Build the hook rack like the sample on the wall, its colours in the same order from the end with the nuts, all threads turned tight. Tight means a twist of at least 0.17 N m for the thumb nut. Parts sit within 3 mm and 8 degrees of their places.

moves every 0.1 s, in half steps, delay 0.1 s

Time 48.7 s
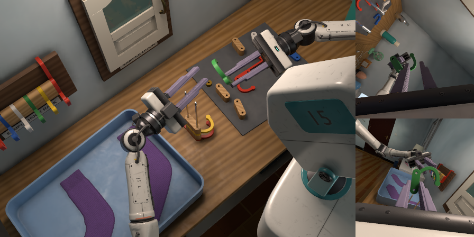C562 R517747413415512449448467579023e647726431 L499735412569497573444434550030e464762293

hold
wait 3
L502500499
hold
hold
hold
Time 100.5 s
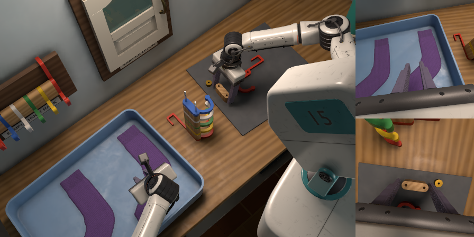C562 R517826451489599493445500584075e597740446 L448798361464582545578500563027e453725260

R500500500500500500490
R500500500500500500490
R500500500500500500490
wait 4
R500472500
R499442498
R492412488
R483392475499498498500e495454504
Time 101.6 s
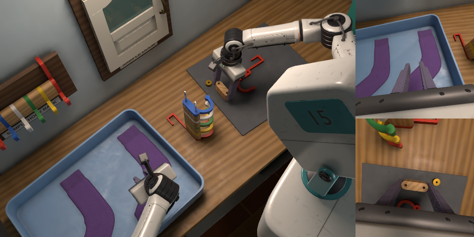C562 R517818451488599493445499584073e598736446 L448798361464582545578500563027e453725260

R477384464499496498500
R472386456499494498500
R471388451500494500500
R467390447500496500500
R460398442500496500500
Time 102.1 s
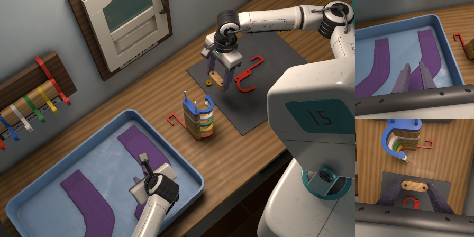C562 R511789441489599493442499582073e593726446 L448798361464582544578500563027e453725260

R455404436500494500500
R448418428
R445432428500496500500
R454454439
R466474455500498500500e459476480
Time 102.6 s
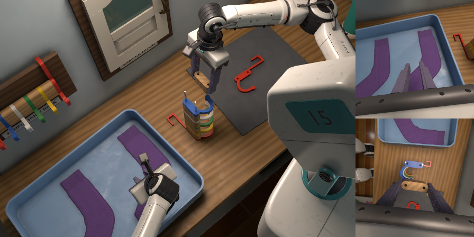C562 R498765423489599492439499579073e577716442 L448798361464582544578500563027e453725260

R482490476
R495498494
hold
hold
R485500489
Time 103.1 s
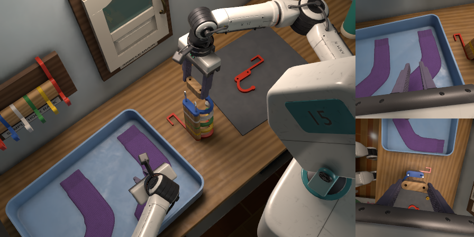C562 R493761417489599492438499579073e571712439 L448798361464582544578500563027e453725260

R472502480
R476508481
R486514491
R496514498498500501500
R500514500
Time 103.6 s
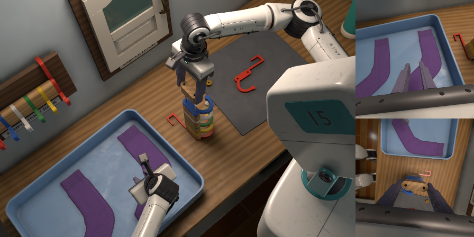C562 R488763413489599492438499579073e567713437 L448798361464582545578500563027e453725260

R502512499
R500512500
hold
hold
hold
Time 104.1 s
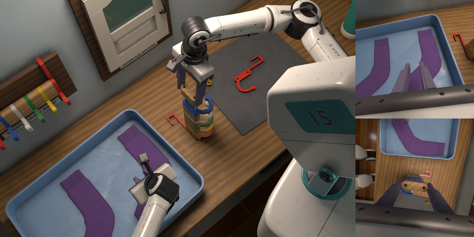C562 R488766413489599492438500579073e567714438 L448798361464582545578500563027e453725260

R500524500
R500550500
R500554500
R500544500
R500532500
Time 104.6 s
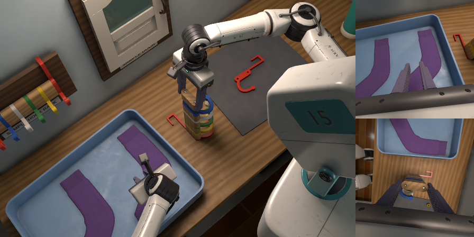C562 R488774413489599492438500579073e567718439 L448798361464582544578500563027e453725260

R500522500500500500516
R500512500
hold
hold
hold
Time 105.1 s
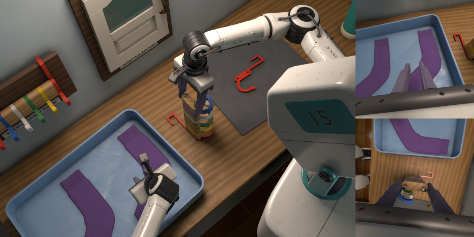C562 R488780413489599492438500579073e568721439 L448798361464582545578500563027e453725260

hold
hold
hold
R520492514
R545486533500502500460
R566488554500516503460
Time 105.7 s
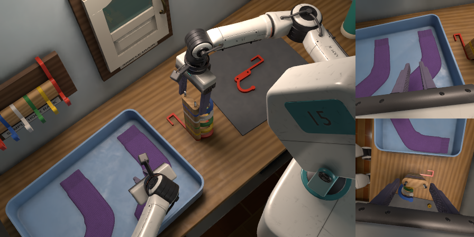C562 R491778416489599492438500579089e570721440 L448798361464582545578500563027e453725260

R580496571501532504460
R584510578501548507500
R583522576499560508500
R576532572499564508460e609512506
R569540567499564508500e597512498
